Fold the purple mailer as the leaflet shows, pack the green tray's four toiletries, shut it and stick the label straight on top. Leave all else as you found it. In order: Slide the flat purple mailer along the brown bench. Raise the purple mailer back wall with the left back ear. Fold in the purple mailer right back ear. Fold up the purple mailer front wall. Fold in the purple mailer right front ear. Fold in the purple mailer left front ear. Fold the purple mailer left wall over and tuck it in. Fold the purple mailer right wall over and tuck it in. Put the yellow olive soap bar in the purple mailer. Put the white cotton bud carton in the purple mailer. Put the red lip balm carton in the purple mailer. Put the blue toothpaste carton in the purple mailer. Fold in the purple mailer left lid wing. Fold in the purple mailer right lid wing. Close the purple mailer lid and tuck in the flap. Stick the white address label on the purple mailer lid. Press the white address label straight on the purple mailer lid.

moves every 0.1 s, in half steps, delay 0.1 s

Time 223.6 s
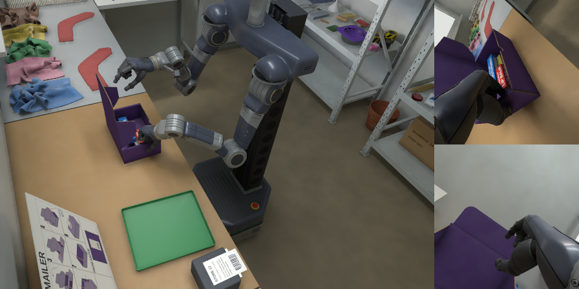C546 R426701515434560454451420466029t515517625i515578625m506544574r490540566l479540559e478755591 L452759489471594485554503416000t512464623i517447624m506454562r490457556l478458551e536757485

hold
hold
hold
hold
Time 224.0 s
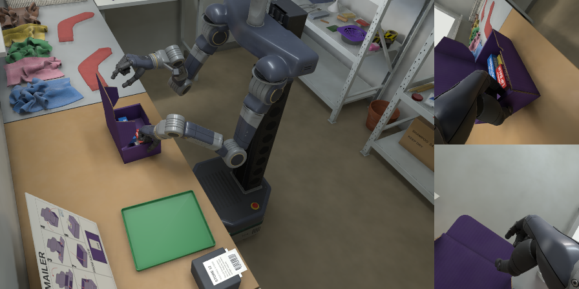C546 R425698514433559455451419467029t515517625i515577625m506544574r490540566l479540559e476754590 L452759489471594485554503416000t512464623i517447624m506454562r490457556l478458551e536757485

hold
R498502497
R495504496
R495504496
hold
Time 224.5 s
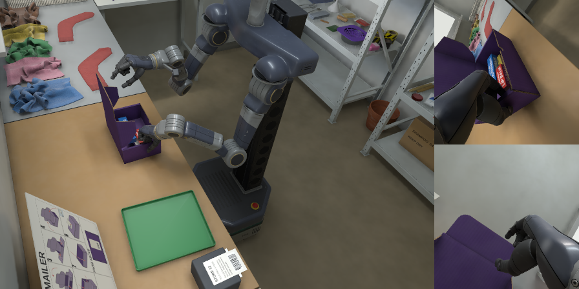C546 R425699514433559455451419467029t515517625i515577625m506544574r490540566l479540559e476754590 L452759489471594485554503416000t512464623i517447624m506454562r490457556l478458551e536757485

R498502497
hold
R493500493
R476496478
R460492464
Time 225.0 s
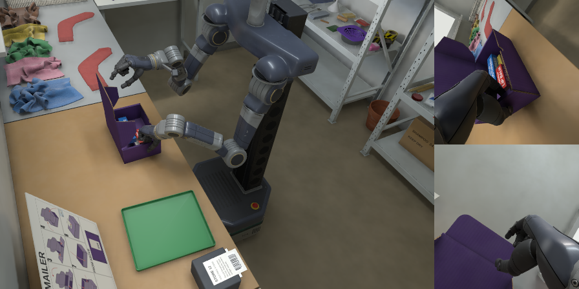C546 R423698512433559455451419467029t515517625i515577625m506544574r490540566l479540559e475753589 L452759489471594485554503416000t512464623i517447624m506454562r490457556l478458551e536757485

R454494459
R456502462
R463516472
R475524483
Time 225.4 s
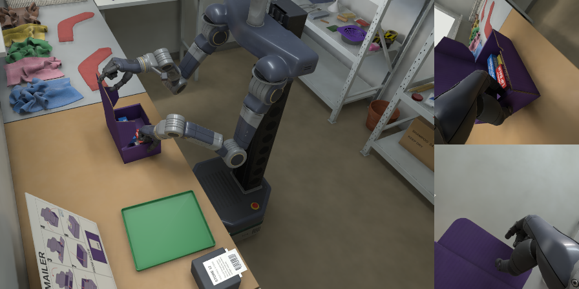C546 R414699504433559455451419467029t515517625i515577625m506544574r490540566l479540559e470749586 L452759489471594485554503416000t512464623i517447624m506454562r490457556l478458551e536757485

R487518494
R496506498
R499502498
hold
Rt500505500i500495500
hold
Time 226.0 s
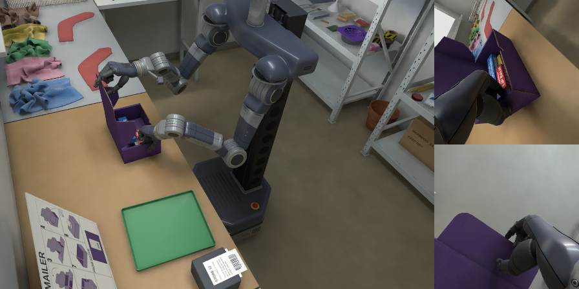C546 R412701503433559455451419467029t515517625i515577625m506544574r490540566l479540559e471750587 L452759489471594485554503416000t512464623i517447624m506454562r490457556l478458551e536757485

Rt500505500i500495500
Rt500505500i500495500
Rt500505500i500495500
Rt500505500i500495500
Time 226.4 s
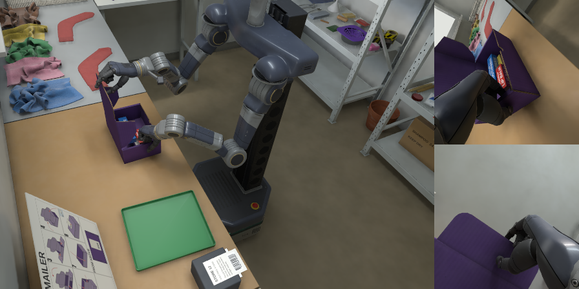C546 R412701503433559455451419467020t515523625i515571626m506544574r490540566l479540559e471750587 L452759489471594485554503416000t512464623i517447624m506454562r490457556l478458551e536757485

Rt500505500i500495500
Rt500506500i500495500
Rt500506500i500495500
Rt500506500i500494500
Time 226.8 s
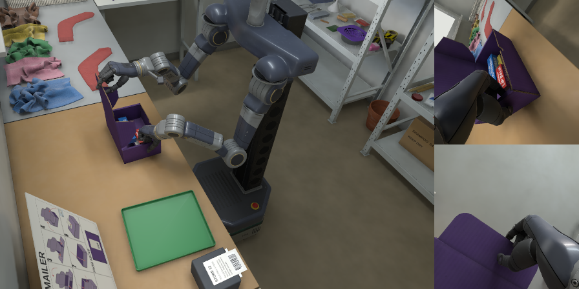C546 R412701504433559455451419467010t515529625i515565626m506544574r490540566l479540559e471750587 L452759489471594485554503416000t512464623i517447624m506454562r490457556l478458551e536757485

Rt500504499i500497499
Rt501516495i502485495m500500498r500500498l500500499
Rt503527489i505474489m500500497r500500497l500500497
Rt504532486i506471486m500500497l501500497
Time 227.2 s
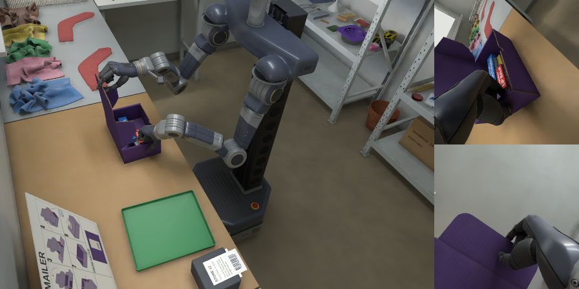C546 R412701504433559455451419467002t515534624i516558624m506544572r490540564l478540558e471750587 L452759489471594485554503416000t512464623i517447624m506454562r490457556l478458551e536757485

Rt503528487i505475488m500500497r500500497
Rt503528487i504479490m500500497r500500497l501501498
R496500498499500503500m500500497l500500498
Rt503526488m500500497r500500497l500500498
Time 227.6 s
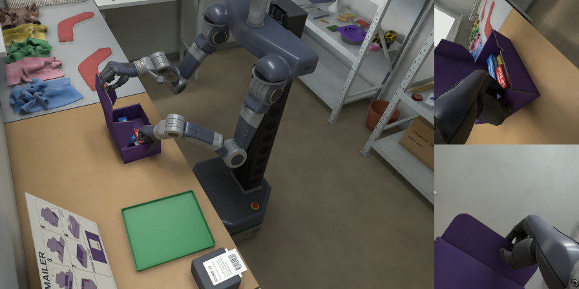C546 R412701504433560455450420467000t516537623i517555623m506544568r490540561l479540555e471750587 L452759489471594485554503416000t512464623i517447624m506454562r490457556l478458551e536757485

Ri504479490m500500497l500500498
Rm500500497r500501497l500501498
R499502498
R502504499m500501497l500501498
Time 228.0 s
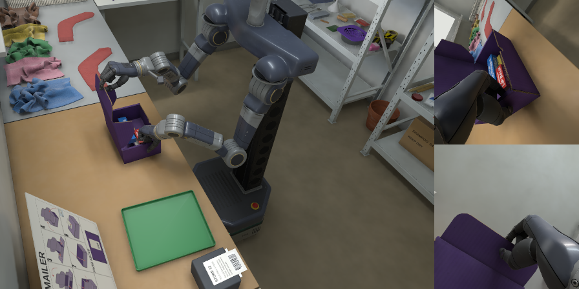C546 R412701504433560456450420467000t516537623i517555623m507544565r491541558l479541553e471750587 L452759489471594485554503416000t512464623i517447624m506454562r490457556l478458551e536757485

R503506501r499501498
R504508502
R506510501
R503512501r500502499
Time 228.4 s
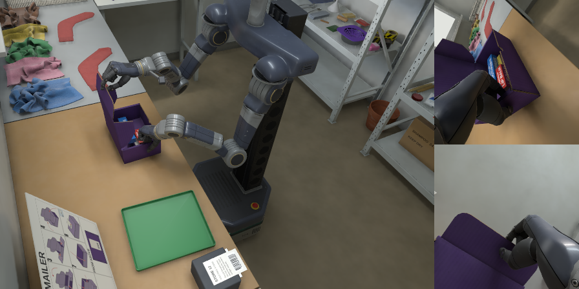C546 R414701504433559455451419467000t516539622i516555623m507545563r490542556l478541551e472751587 L452759489471594485554503416000t512464623i517447624m506454562r490457556l478458551e536757485

R502512499
R499512498
hold
hold
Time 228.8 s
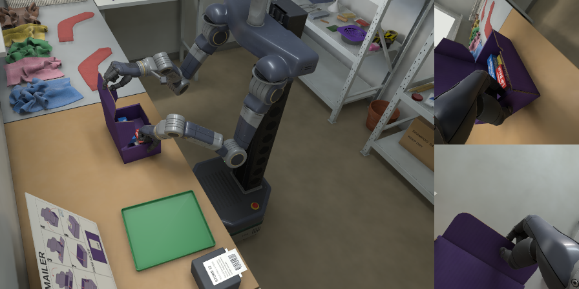C546 R415701505433559455451419467000t516539622i516555623m507545563r490543556l478541551e473751588 L452759489471594485554503416000t512464623i517447624m506454562r490457556l478458551e536757485

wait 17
Rt502523489i504477489
hold
hold
hold
hold
hold
hold
hold
R504524499495500508500
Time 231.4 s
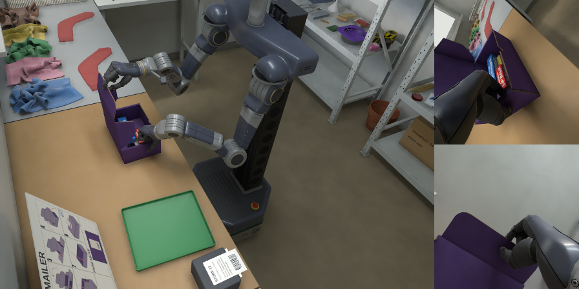C546 R415701505433559455451419468000t517540622i518556623m507545563r490543556l478541551e473751588 L452759489471594485554503416000t512464623i517447624m506454562r490457556l478458551e536757485

R513538506491500515500
R512548507489500519500t501520490i503476488
R501550502487500520500t501516492
R483554492485500522500t501513494i504474486
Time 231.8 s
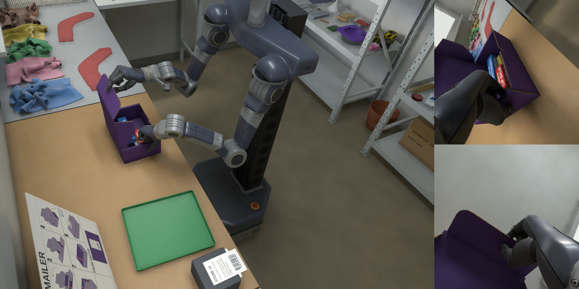C546 R418706507425544450463410476000t517546619i517557624m507545563r490543556l478541551e487759594 L452759489471594485554503416000t512464623i517447624m506454562r490457556l478458551e536757485

R467558483485500522500 L503538498
R460558479490500518500
R459552477493500512500
R473536484496498505500
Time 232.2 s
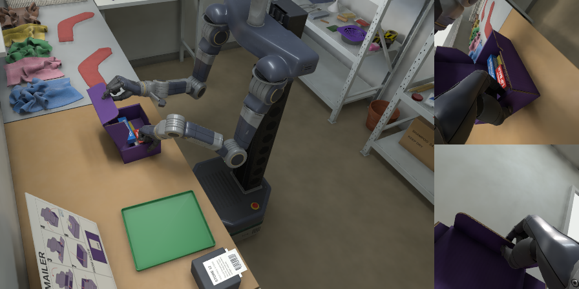C546 R411715503420528447476404485000t516544620i516556623m507545563r490543556l478541551e493761594 L452759489471594485554503416000t512464623i517447624m506454562r490457556l478458551e536757485

R487520492
hold
hold
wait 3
L499502498500500500500
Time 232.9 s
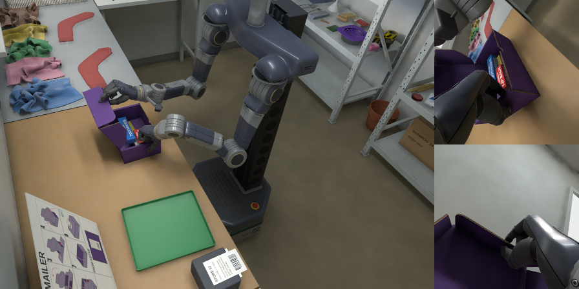C546 R410716502420527446477404485000t516543621i516555623m507545563r490543556l478541551e493761594 L452759489471594485554503416000t512464623i517447624m506454562r490457556l478458551e536757485

hold
hold
hold
hold
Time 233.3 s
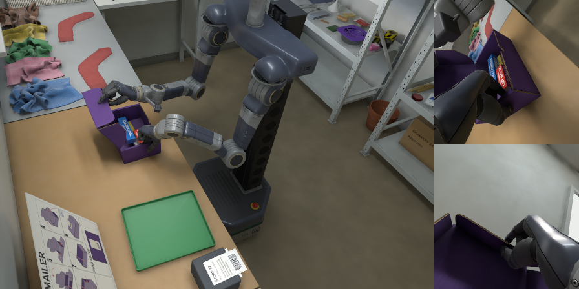C546 R409716502420527446477404485000t516543621i517555623m507545563r490543556l478541551e493761594 L451759489471594485554503416000t513465624i517447625m507455563r490457556l478458551e536757485

L501500502
hold
hold
hold
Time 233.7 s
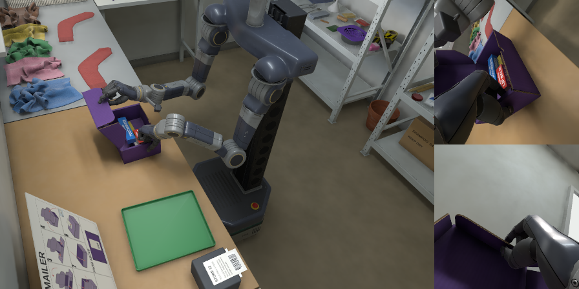C546 R409716502420527446477404485000t516543621i517555623m507545563r490543556l478541551e493761594 L451759489471594485554503416000t512465624i517447625m507455563r490457556l478458551e536757485

R508496505504500495500t502513494i504480490 Lt504475490i504523488
R517488511508502490500t501505498i502492497 Lt502490497i502509496
R521484510508502487500t500499500i500501500 Lt500501500i500499500
R521482510508500487500t500498500i500502500 Lt500502500i499498500
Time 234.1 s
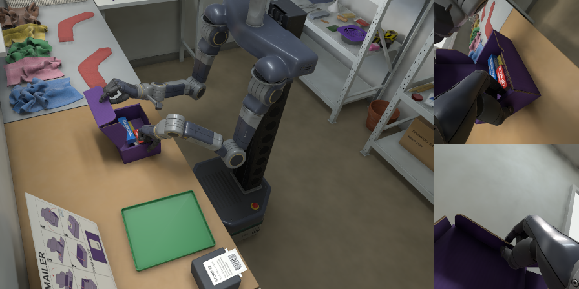C546 R411714503421532448473405482000t516542621i517556623m507545563r490543556l478541551e494761594 L451759489471594485554503416000t513465624i517446625m507455563r490457556l478458551e536757485

R519480511508500487500t499497500i499503500 Lt500503500i499497500
R519480511508500487500t500496500i500503500 Lt500503500i499497500
R518480510508500487500t499484502i499514501m500500502r500499502l501498502 Lt502510500i499487500m500500502r500501502l500501501
R518478510510500486500t500480503i499516502m500498508r500498506l500498505 L502498499t502508500m500501507r500502506l501502505
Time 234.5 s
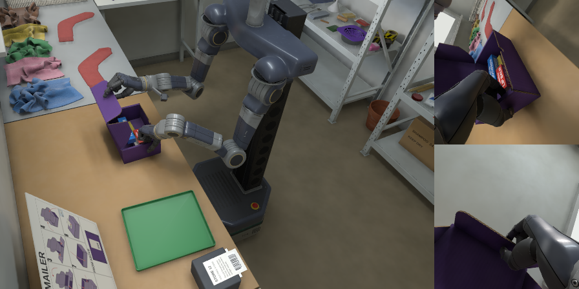C546 R416710505425543450464410476000t516538621i516560624m507545563r490543556l478541551e490760594 L451759489471594485554503416005t512469624i516442625m507455563r490457556l478458551e536757485

R514478507513500480500t500483502m500499507r500498504l500498505 L503498501501502497500t502505500r500501504l500501504
R512476504515500476500t500490502i500506501m500499509r500497504 L504498499501502494500m500501511r500503504l500501503
R519472500515500478500i500503500r500498504l501500502 Lr500502504l500500502
R525468498512500482500l501500502 L503500501m499499510
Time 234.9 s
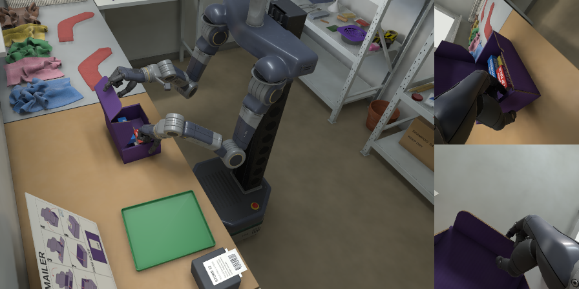C546 R419706507433559455451419468026t515518624i515575626m507543572r490540562l478539556e479755588 L452758489473595485553502415017t514476624i515431625m507457570r490460561l478460555e535756484

R531462496510500486500t500499500 L504484502m499499508l501500502
R534460494510500486500r500501502l500500502 L505462504m499498507r500500502
R523464485511498483500 L508444505m500499502r500499502l500500502
R505470475513496480500 L513438501503500501500m500500499
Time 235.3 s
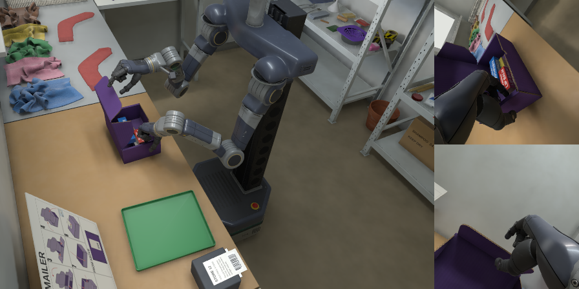C546 R426698505441571461442429460028t515517625i515577625m507543574r490540565l479539559e470746578 L453751489473595485553502415017t514476624i516431625m506456579r490461565l479460558e531754482

R488474460519494474500 L521452484511500502500m500501498
R478474445524492467500 L526470464517500503500m500501498
R476472437527490465500 L529484445524500504500m500500498l501501501
R475474440527490465500 L523490437530498502500m500500498
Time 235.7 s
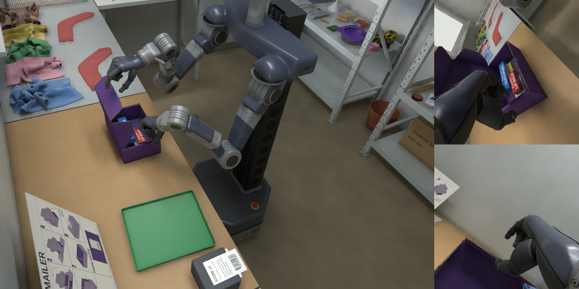C546 R422693494462588472430453446028t515517625i515577625m507543574r490540566l479539559e460727563 L458743482471596497553513416017t514476624i516431625m506457577r490460566l478461559e531752479

R477488453524494467500 L501494440531496499500
R478506467522496469500 L471498448528496496500m500500498
R476530478524498467500 L437502451528496491500
R473546484525500469500 L413504452526494488500
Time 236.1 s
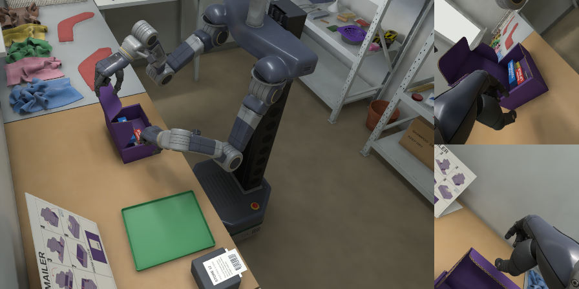C546 R419693486483598487425479437028t515517625i515577625m507543574r490540566l479539559e457710554 L454743472473595516555529422017t514476624i516431625m506457575r490460566l479461560e527747473

R476546489523500473500 L410504454526492488500
R486534493517500479500 L419506460524494489500
R494516499510500489500 L435514478517496494500
R499504503 L451524498509496496500
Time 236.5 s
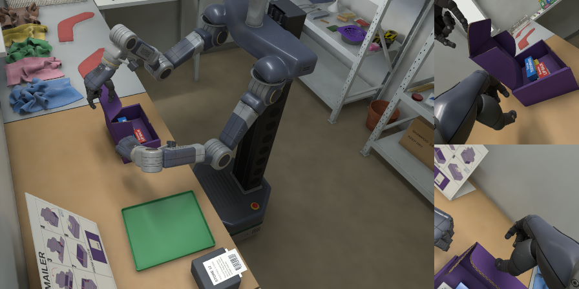C546 R415702484503600503423504436028t515517625i515577625m507543574r490540566l479539559e458703551 L435745462480592534561539431017t514476624i516431625m506457574r490460566l479461560e516734466

L467538522503496498500
L475546538
L481550544
L486544540500500500500
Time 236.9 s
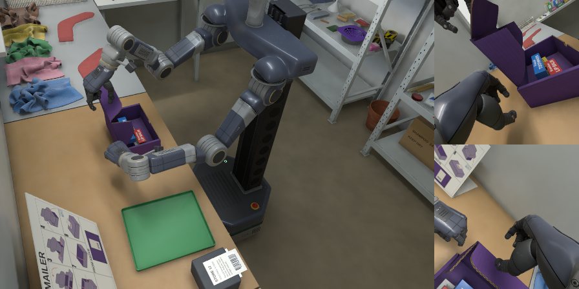C546 R415702484502600503423504436028t515517625i515577625m507543574r490540566l479539559e458703551 L429753467481591536563539433017t514476624i516431625m506457574r490460566l479461560e514736470

L500528533
L512514526
hold
L504500507
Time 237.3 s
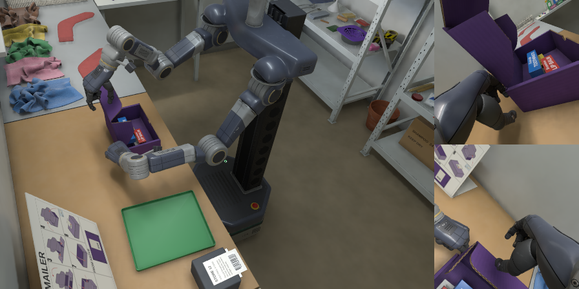C546 R415702484502600503423504436028t515517625i515577625m507543574r490540566l479539559e458703551 L429758473481591536563539433017t514476624i516431625m506457574r490460566l479461560e516740473

Li499500501
L502498503
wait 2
R503498505
R504496507
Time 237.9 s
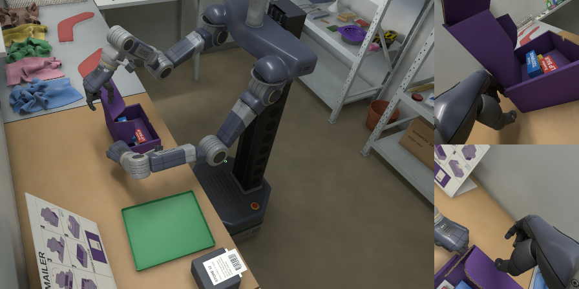C546 R415702484502600503423504436028t515517625i515577625m507543574r490540566l479539559e458703551 L429758473481591536563540433017t514476624i515430626m506457574r490460566l479461560e516740473

R504496507
hold
R502498503
hold
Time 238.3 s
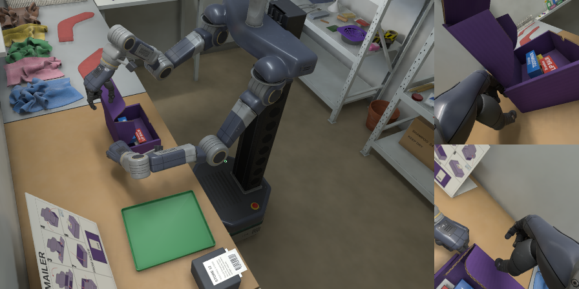C546 R415702485502600503423504436028t515517625i515577625m507543574r490540566l479539559e458703551 L429758473481591536563539433017t514476624i515430626m506457574r490460566l479461560e516740473

hold
R513506508501500497500
R526514514501498497500
R533518517502498499500
R533516517
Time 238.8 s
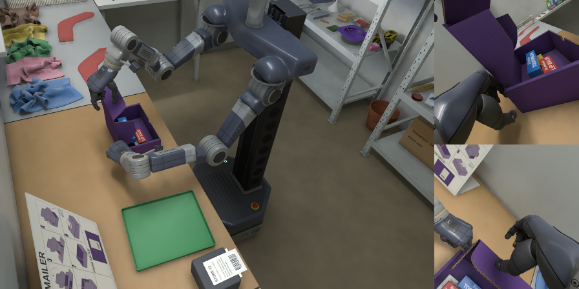C546 R420704487503600503424505435028t515517625i515577625m507543574r490540566l479539559e458708552 L429758473481591536563539433017t514476624i515430626m506457574r490460566l479461560e516740473

R531514518
R531518518
R531522518t500499500
R531528518e503534515
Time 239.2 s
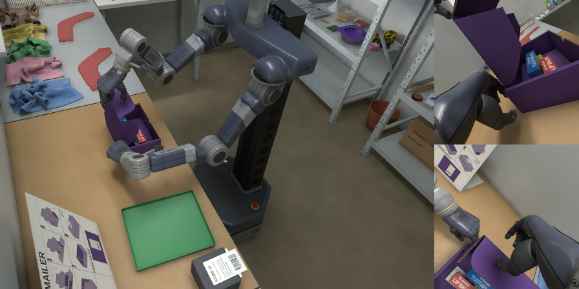C546 R427709491503600504424505435028t515517624i515577625m507543574r490540566l479539559e460714554 L429758474481591536563539433017t514476624i515430626m506457574r490460566l479461560e516740473

R527534516
R522538515
R526540519498506501500
R537540524496512505500
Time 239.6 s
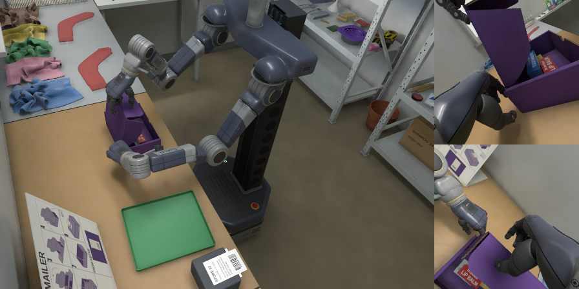C546 R432716493503600503423504437030t515516624i515577625m507543574r490540566l479539559e461723557 L429758473481591536563540433017t514476624i515430626m506457574r490460566l479461560e516740473

R540536524490510511500
R539532523486506519500t500502500
R537532524480502528500
R540536524476500533500
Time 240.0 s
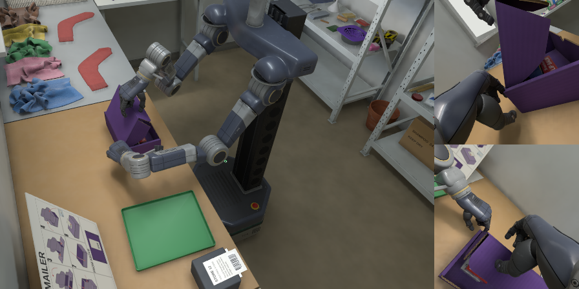C546 R440722498490599493420488441030t514515624i515577625m507543574r490540566l479539559e467737564 L429758474481591536563540433017t514476624i515430626m506457574r490460566l479461560e516740473

R537538524476498533500t501503500
R533540521476498533500t501504500
R528536517478498529500
R523528514484498523500
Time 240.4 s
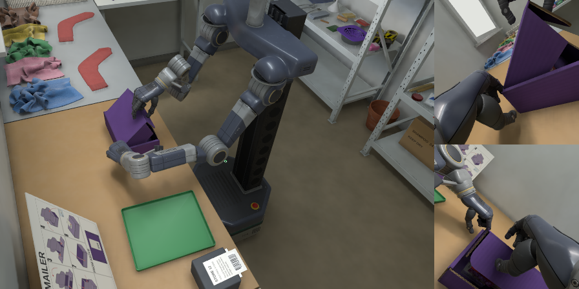C546 R447730502467591474428458445028t515517624i515577625m507543574r490540566l479539559e480753579 L429758474481591536563540433017t514476624i515430626m506457574r490460566l479461560e516740473

R513518508490500514500
R504508502495500508500
hold
Rt500501500
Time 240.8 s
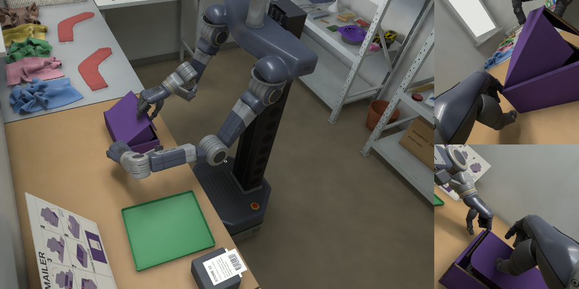C546 R448732503463588472430453446028t515517624i515577625m507543574r490540566l479539559e485757584 L429758474481591536563539433017t514476624i515430626m506457574r490460566l479461560e516740473

R497502499500500500500
R493506497506502494500
R488514493512504485500
R487520492514504481500
R487522492514504481500t500502500 Li501501499
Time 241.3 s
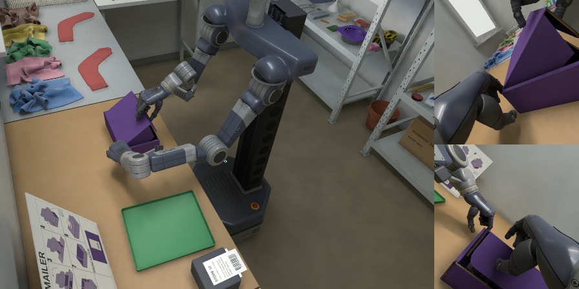C546 R448734502469592477426462445029t515516624i515577625m507543574r490540566l479539559e481754580 L429758474481591536563539433017t514476624i514430626m506457574r490460566l479461560e516740473

R492526495506502491500
R498530501496500505500
R509530506489500517500t501506500
R519526511485500522500
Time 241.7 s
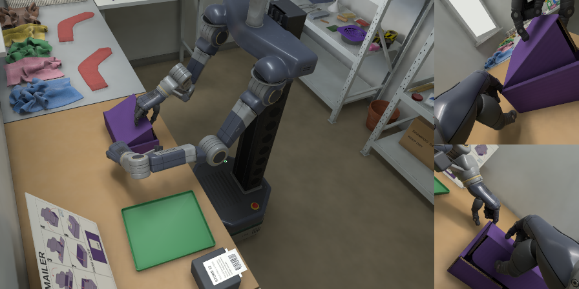C546 R448740502470593479425463445032t515513625i515577625m507543574r490540566l479539559e485757584 L429758473481591536563539433017t514476624i515430625m506457574r490460566l479461560e516740473

R522524512t501507499
R518522510500502500500t501507499
R513524506510502486500
R510532505515500478500t500501500
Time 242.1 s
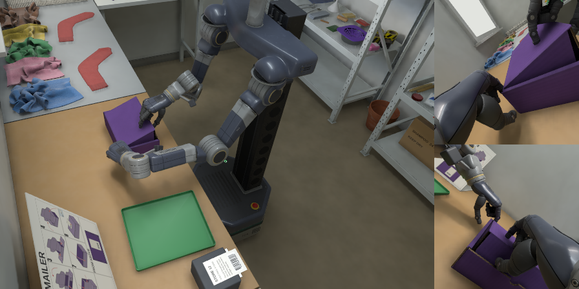C546 R451745504469593478424462447026t516520624i515579625m507543574r490540566l479539559e490759588 L429758474481591536563539433017t514476624i515431625m506457574r490460566l479461560e516740473

R508532505512500482500t500497501i500497500
R507530503508500490500
R504518502t500497500i500496500
Ri500496500
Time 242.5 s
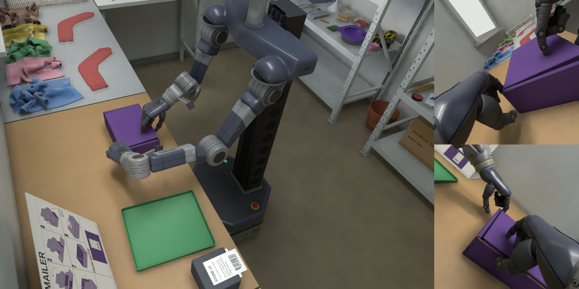C546 R453751504477596484422472444028t515518625i515579625m507543574r490540566l479539559e490759588 L429758474481591536563539433017t514476624i515431625m506457574r490460566l479461560e516740473

Ri500496500 Li499500500
R501502502
R502500503t500502500i501495500 Lt501499500i500501500
R502480506t500511501i501489500 L502482492t501496500i501504500
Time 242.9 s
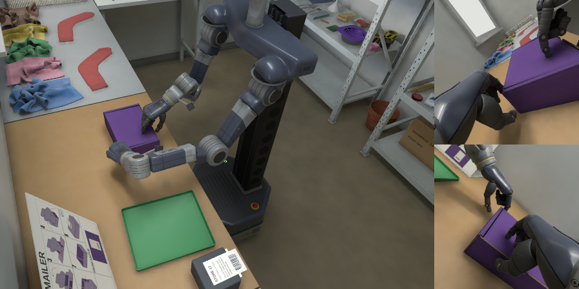C546 R453751505477596484422472444028t515517624i515577626m507543574r490540566l479539559e490759588 L429758474481591536563539433017t515476624i515431625m506457574r490460566l479461560e516740473

R500456512t500511500i501487500 L501460480t500499500i500501500
R494446520500494500500t500511500i500487500 L505442471t500494499i500506499l500500499
R484452530500488500500t500509500i500494500e471488500 L513434465498496501500t501485496i502514496m500500497r500500497l500500498
R461466542500476500500t500503500i500495500 L533444459499488503500t500500501i500501500m500499500r499500500l500499500
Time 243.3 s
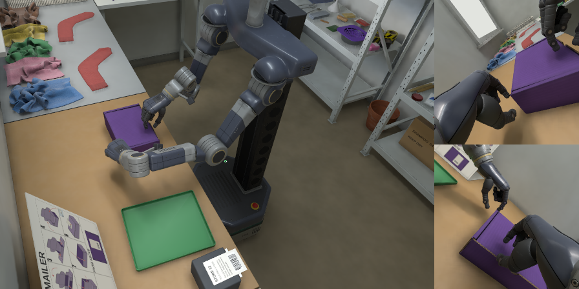C546 R452743508478596483423472442009t515529624i516562626m507543574r490540566l479539559e485757586 L429749468481591536563540433010t515471623i516435625m506457574r490460566l479461559e514736469

R439484557500462500500t500503500 L554462455501480504500t500505502i499494502r500500501l500500501
R427492567497454499500t500503499i501495499 L578472444500468507500i498491502m500500502
R420492571497450499500t500501500i500499500 L600474434498460508500
R418490572497448502500t500502500 L616474425498454508500
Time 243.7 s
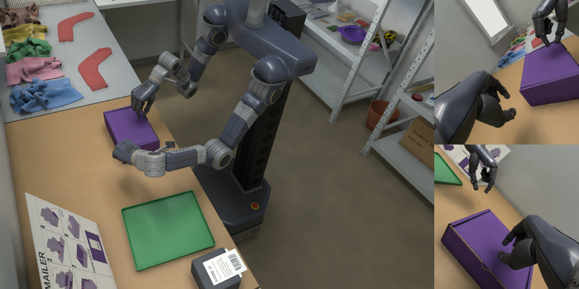C546 R438739520484596478443472423002t516533624i516558625m507543574r490540566l479539559e483757595 L442741457470590531573542446013t515473625i515433625m506456574r490460566l479461560e525744470

R417490571497448502500 L624472419498452508500
R421492569498450501500i500501500 L627472417499450510500
R424492566498450501500 L626472415499450510500
R435492557496456501500 L626476415498452511500
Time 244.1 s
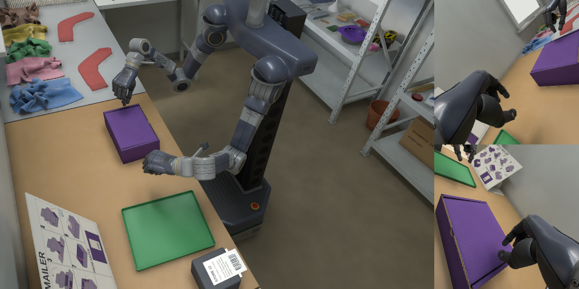C546 R420737535493596472476471408002t516535624i516559626m507543574r490540566l479539559e470751601 L469735438455588516584548476013t515473625i515433625m506457574r490460566l479461560e539752473

R449492546496466501500 L626480415499452513500
R473496527498480501500 L627490412499454517500
R492498510 L628500411499458520500
L627510410499462524500
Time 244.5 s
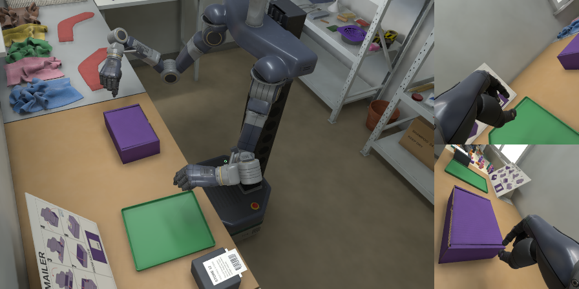C546 R411736543499595468496468405002t516535624i516559626m507543574r490540566l479539559e463746603 L495731419442582496582558505013t515473625i515433625m506457574r490460566l479461560e547755475

L625518409499464527500
L623524410498466530500
L622526413496466531500
L616526417497468528500
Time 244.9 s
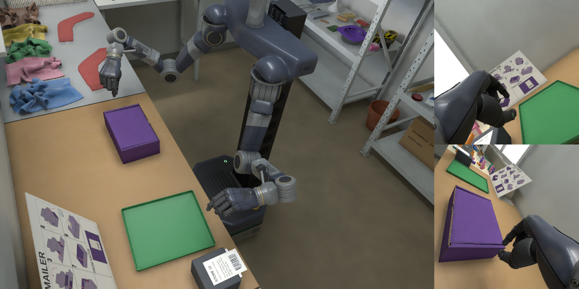C546 R411736543499595469496469405002t516535624i516559626m507543574r490540566l479539559e463746603 L526736396428565476560576526013t515473625i515433625m506457574r490460566l479461560e553756474

L606526421498470525500
L579534431495476522500
L552544444495484518500
L526548456496492512500
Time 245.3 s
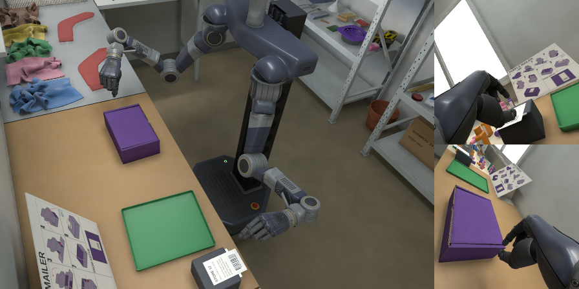C546 R411736542498595469496469405002t516535624i516559626m507543574r490540566l479539559e463746603 L542742381424553462542585533013t515473625i515433625m506457574r490460566l479461560e556753468

L509546466497498509500
L501532480496500505500
L499512496498500501500
hold
